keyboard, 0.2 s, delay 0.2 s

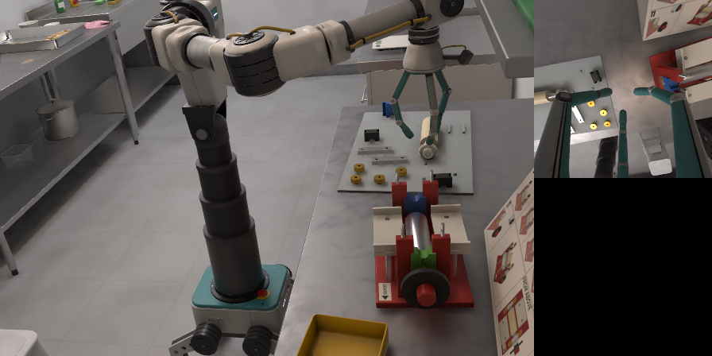R 268 541 1154, 0 100 0, -83 0 -55, 48, tips 0 -30 199, 26 15 199, -26 15 200. Base. Camera 727, -6 46 89, 99 13 0

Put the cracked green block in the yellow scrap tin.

> a11 r6 s46 q6
